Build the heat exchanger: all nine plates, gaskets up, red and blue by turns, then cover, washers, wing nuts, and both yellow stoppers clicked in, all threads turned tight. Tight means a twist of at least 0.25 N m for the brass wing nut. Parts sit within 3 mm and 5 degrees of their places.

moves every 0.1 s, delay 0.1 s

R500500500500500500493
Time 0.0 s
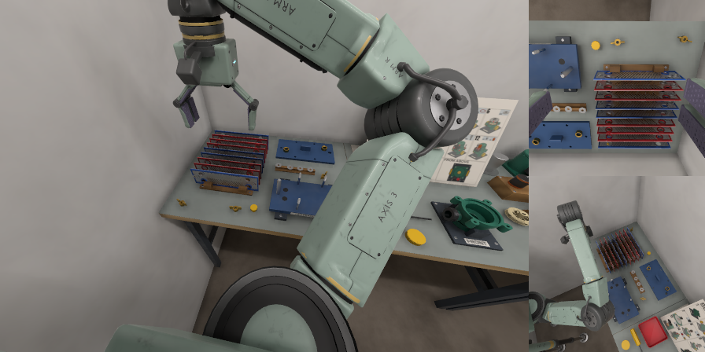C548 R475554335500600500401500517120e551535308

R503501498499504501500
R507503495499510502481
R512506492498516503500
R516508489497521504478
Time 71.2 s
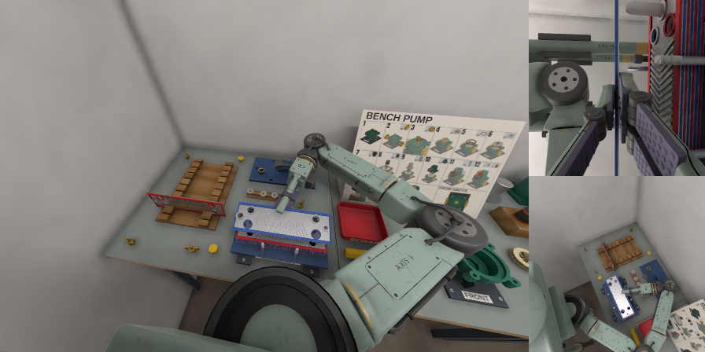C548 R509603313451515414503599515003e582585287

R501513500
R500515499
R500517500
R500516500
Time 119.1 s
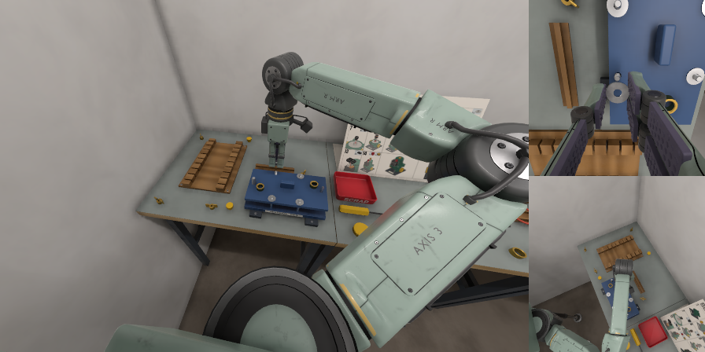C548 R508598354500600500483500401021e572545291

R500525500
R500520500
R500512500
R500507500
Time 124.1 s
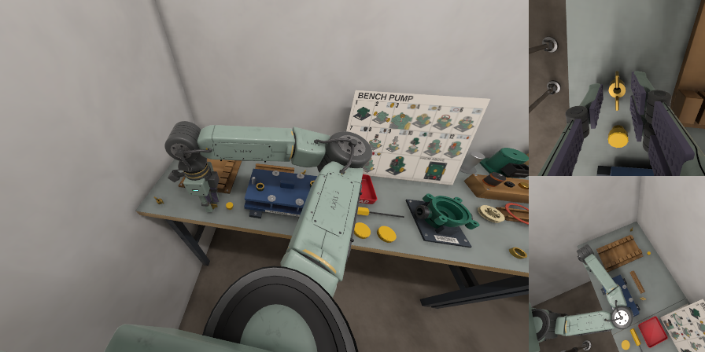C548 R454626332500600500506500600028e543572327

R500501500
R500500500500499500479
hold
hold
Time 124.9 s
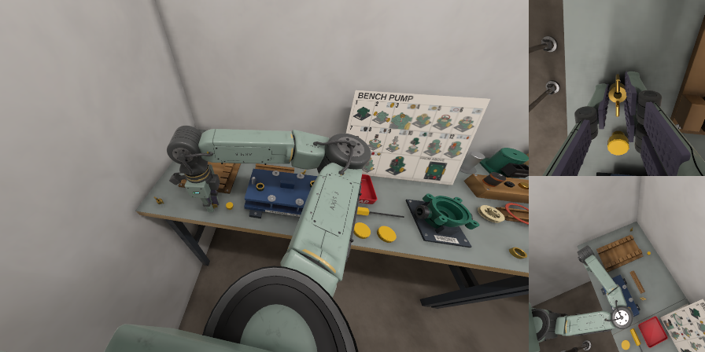C548 R454627332500600500506500600015e543573327

hold
hold
hold
R500492500
R501482500
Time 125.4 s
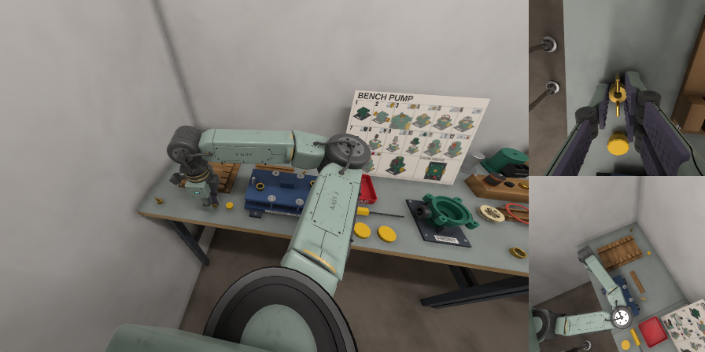C548 R454627332500600500506500600015e543572327

R504470501500501500500e501489498
R509461500e506481494
R521457499499502500500e519464482
R534456499500502500500e529467474
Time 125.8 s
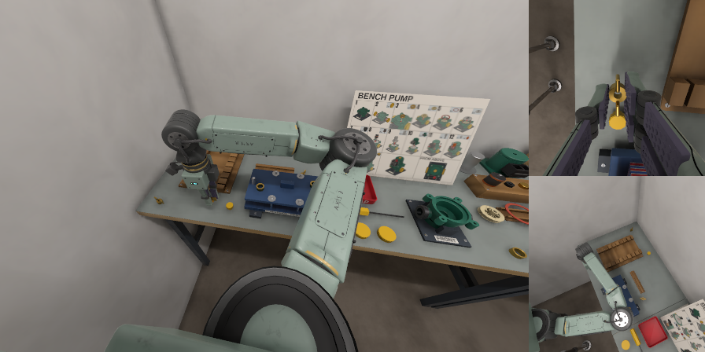C548 R457612332500600500507500600015e548562323

R544463498500503500500e537477467
R551473498499504500500e541479458
R556482498499504499500e543489455
R558490498499504499500e541495452
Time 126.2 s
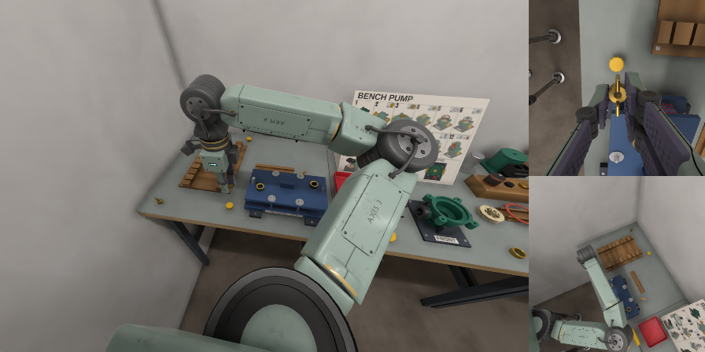C548 R476597331499600500512500599015e565554306

R558495498499504499500e537495449
R553497498500503499500e531500453
R538498499500502499500e521503467
R523499500e511498478
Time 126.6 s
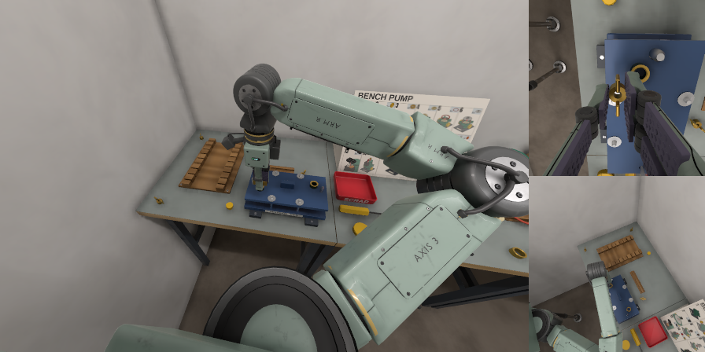C548 R500595330499600500517500599015e578554287

R511500500500501499500e504495488
R504500500500501500500e501497495
hold
hold
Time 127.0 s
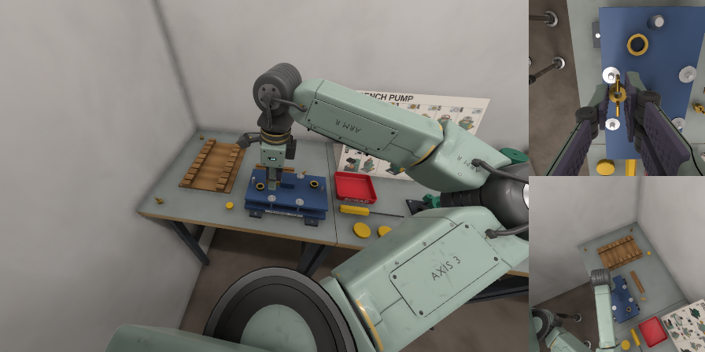C548 R504595330500600500518500598015e579553284

R498507497
R498514494
R499521495
R499524496
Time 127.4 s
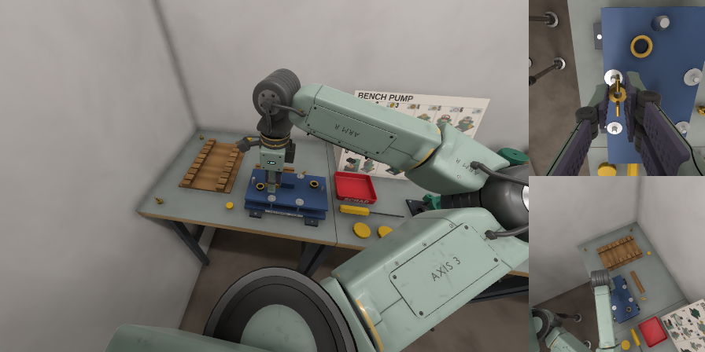C548 R504598329500600500518500598015e580554283

R499518498
R500510499
R501505500
R500503500500503500500
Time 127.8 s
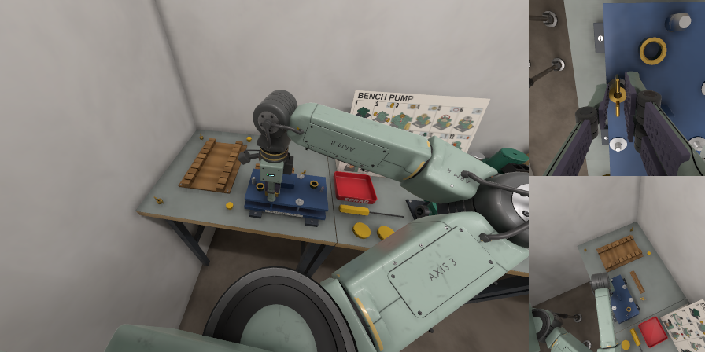C548 R504606328500600500518500598015e581558283

R499501500500521500500
R499501500500541500500
R499501500500551500500
R499501501500552500500e496480492
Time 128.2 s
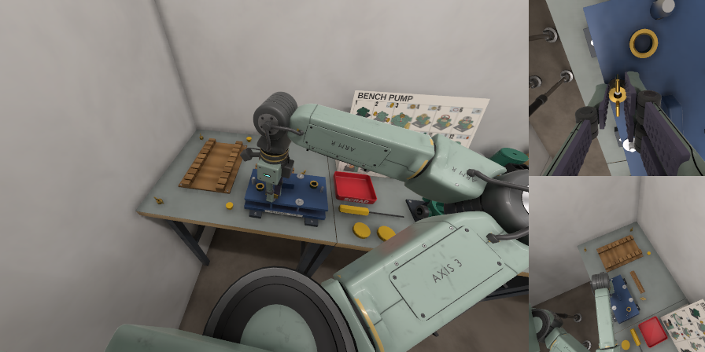C548 R504606328500600500555500583015e580551280

R499501501500553500500e498491497
R499501501500553500500e499495499
R499501501500552500500e500499500
R500501501500552500500e501503501
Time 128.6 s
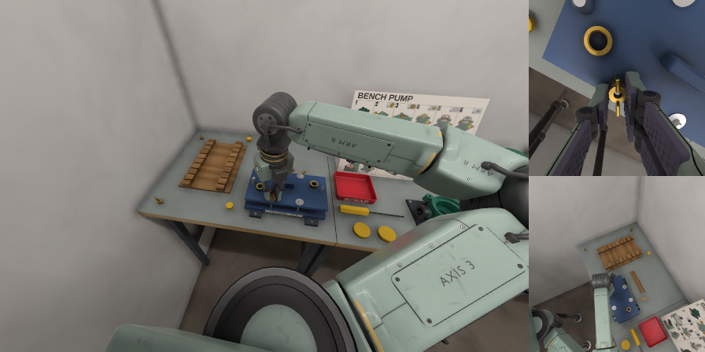C548 R503606328500600500596500529015e579548279

R500501501500552500500e500501501
R500501501500552500500e500504503
R500501501500553500500e499499500
R500501501500553500500e500501501
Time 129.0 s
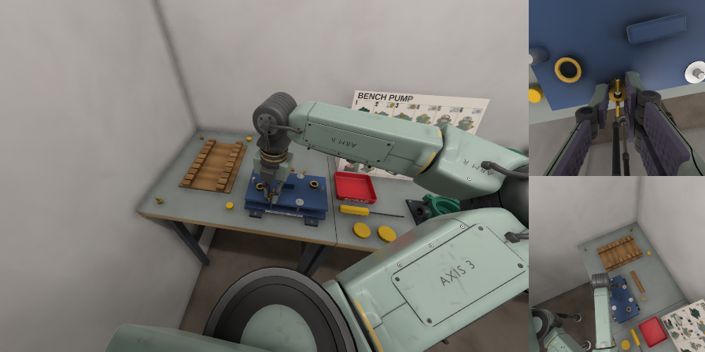C548 R504606328500600500583500444015e579548279

R500501501500552500500e500500501
R500501501500553500500e501502501
R500501500500552500500e498493497
R500501500500550500510
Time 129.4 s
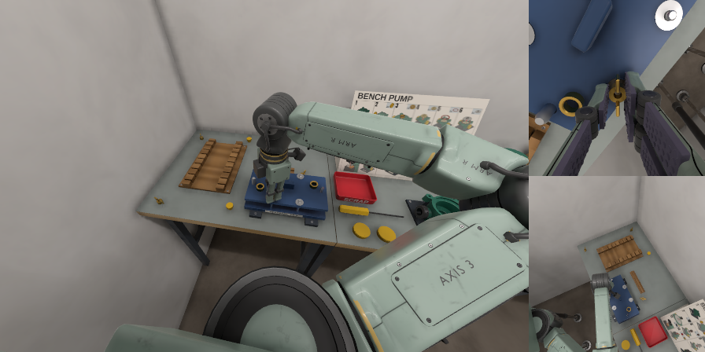C548 R504607328500600500530500405015e579548279

R500501500500531500509
R500501500500512500500
hold
R500498500
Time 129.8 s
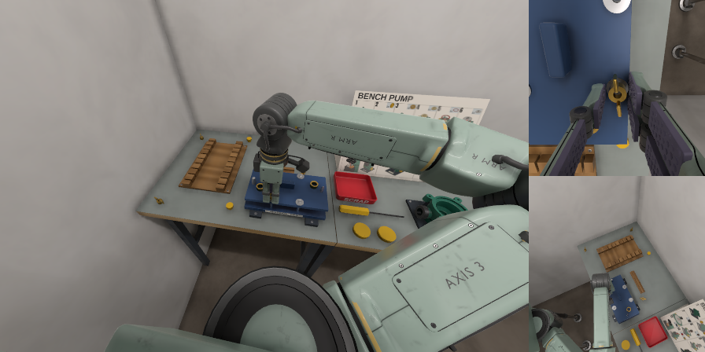C548 R504607328500600500481500402024e578543277

R500491500
R500486499500499500486
R500487495
R498492490500500500479e501499495
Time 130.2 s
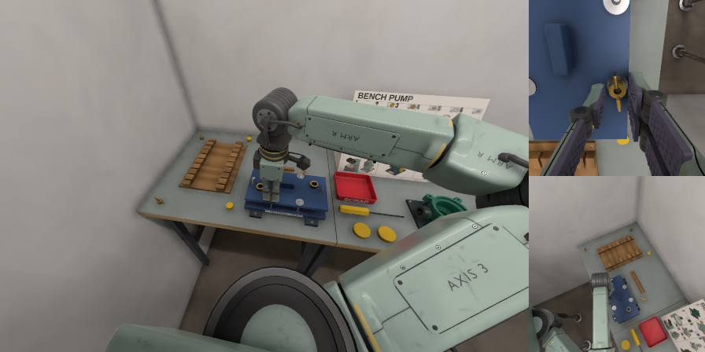C548 R504603328500600500482500402018e578541276

R498497487e502501495
R498501487
R498502492
R499501497
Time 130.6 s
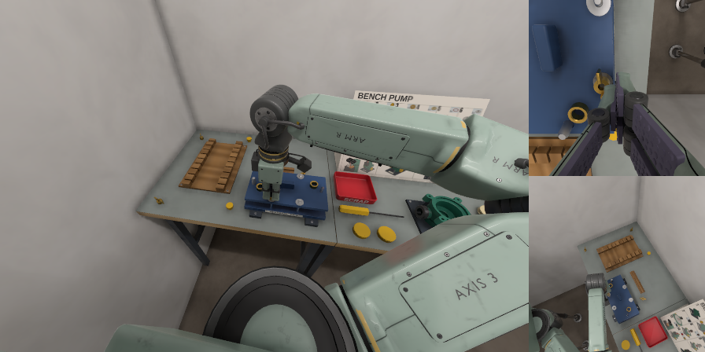C548 R503602323500600500482500402000e579542273

hold
hold
R500505500
R499509501
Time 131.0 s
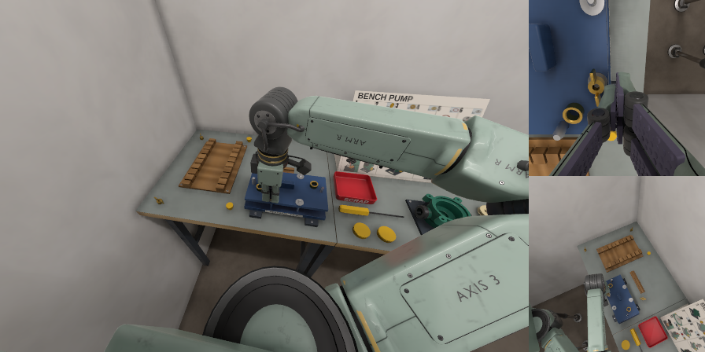C548 R503603322500600500482500402000e579542274

R490507504
R482502509
R482500514e488496524
R486500516e491507526
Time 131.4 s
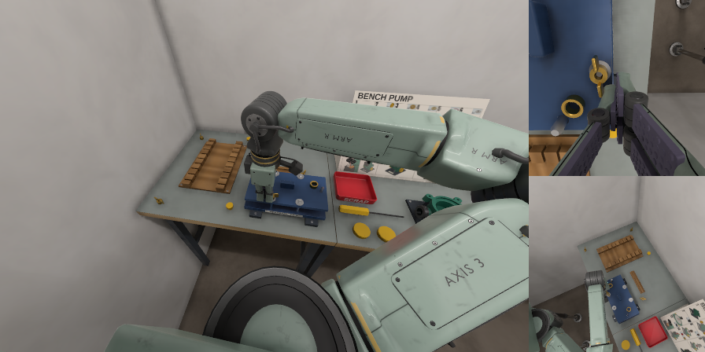C548 R498604325500600500482500402000e576541278

R494500518e497516522
R502501518e500515514
R511500516
R517500513
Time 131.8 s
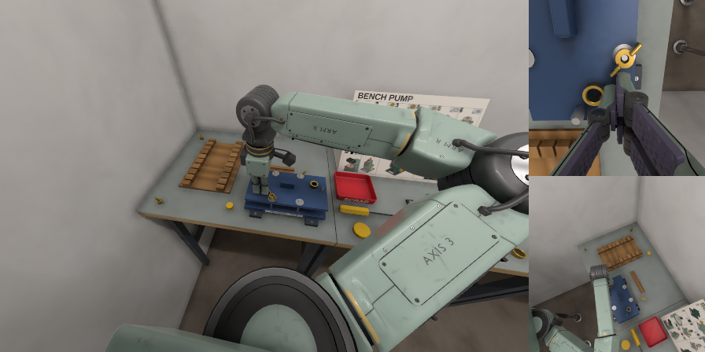C548 R496605332500600500482500402000e574545287

R522500507
R526500501
R526500494
R522500489
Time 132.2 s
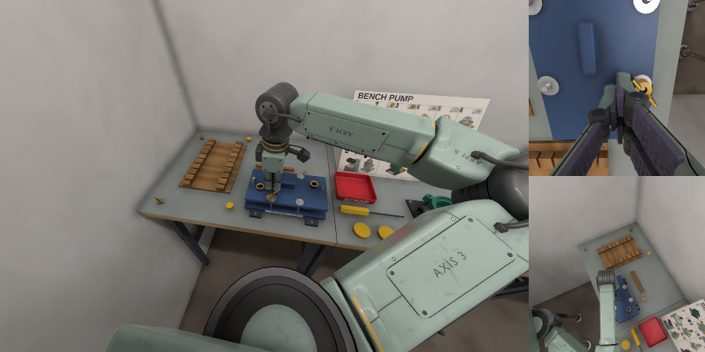C548 R507605334500600500482500402000e579548279

R517500486
R512501483
R504501482e505504487
R496500482
